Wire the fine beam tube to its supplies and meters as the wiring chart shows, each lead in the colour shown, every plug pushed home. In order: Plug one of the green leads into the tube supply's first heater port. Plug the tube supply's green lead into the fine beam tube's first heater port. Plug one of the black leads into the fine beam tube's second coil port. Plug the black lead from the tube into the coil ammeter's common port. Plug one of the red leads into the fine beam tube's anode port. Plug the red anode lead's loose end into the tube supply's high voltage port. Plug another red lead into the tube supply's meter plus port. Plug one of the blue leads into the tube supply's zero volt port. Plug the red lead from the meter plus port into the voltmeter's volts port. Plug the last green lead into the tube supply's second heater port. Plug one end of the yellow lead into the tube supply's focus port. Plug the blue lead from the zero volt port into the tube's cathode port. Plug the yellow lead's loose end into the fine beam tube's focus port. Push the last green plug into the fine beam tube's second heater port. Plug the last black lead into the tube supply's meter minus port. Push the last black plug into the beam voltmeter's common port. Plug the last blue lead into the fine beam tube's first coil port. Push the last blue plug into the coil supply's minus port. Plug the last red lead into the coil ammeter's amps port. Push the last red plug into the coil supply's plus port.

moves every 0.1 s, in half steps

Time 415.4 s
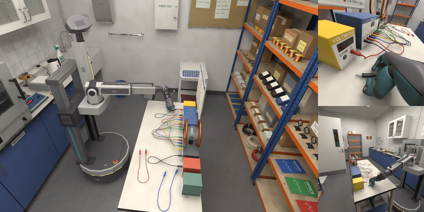C536 R541790626547588501495504400009t517528604i518568605m506536587r492531578l482533570e491743649

hold
hold
R502502499500486500500t500502500i500498500
R503502498500472500500
R507504496500462500500t501505498i501495498m500499498r500499497l501499499
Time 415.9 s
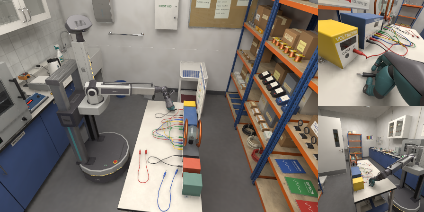C536 R541790627547588506505504400008t517529604i518566605m506536587r492531578l482533570e489743647

R508506495500456500500t500502500i500499500m500501500r499500500l500500501
R505508497500464500500t501503499i501496498m500500499r500500499l501500500
R503510498499478498500t500498501i500501501m500501501r500501501l500500501
R503516498t500499500
R502518499502498499500t500499501i500499501l500500501
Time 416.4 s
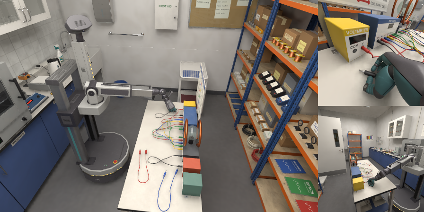C536 R542792626544588517531502405004t518531603i519563604m506536586r492532578l482532570e485745640

R500516500t500504501i500497501
hold
R502514499501500502500t499504501i500497501
Rt498504500i500497500
Ri500497500
